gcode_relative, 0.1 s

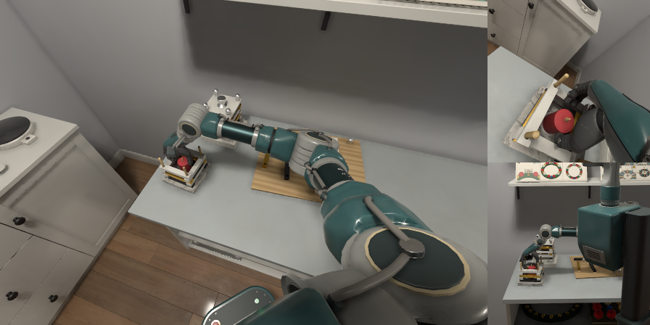R 609 -30 93, -7 -4 -100, 76 65 -7, 54, tips 15 13 124, 25 82 125, 7 83 125, -9 41 66, -22 39 59. Base. Head -26 54. Camera 118 -37 672, 53 -26 -81, -44 -90 0

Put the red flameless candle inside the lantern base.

G91 G1 X0.8 Y-0.5 Z22.7 A0.0 B0.0 C0.0 S59.0
M100 (index) -0.7 -1.3 0.1
M100 (middle) 0.3 -1.3 0.1
